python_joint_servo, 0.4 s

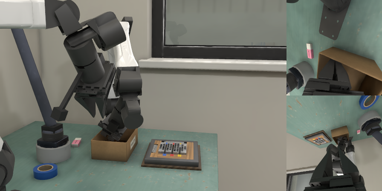R joints 39 -22 112 64 59 -46, 209 -102 183, -4 64 -77, -100 -5 1, 22. L joints 54 6 130 65 70 -34, 110 168 18, -49 8 -87, 87 12 -48, 0. Camera 558 -747 379, -33 92 -21, 94 34 0
right.servo_j([0.675, -0.385, 1.961, 1.121, 1.021, -0.812])
right.gripper.move(0.022)
left.servo_j([0.951, 0.113, 2.277, 1.135, 1.215, -0.592])
left.gripper.move(0.000)

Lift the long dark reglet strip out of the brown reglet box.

left.servo_j([0.936, 0.125, 2.261, 1.138, 1.221, -0.599])
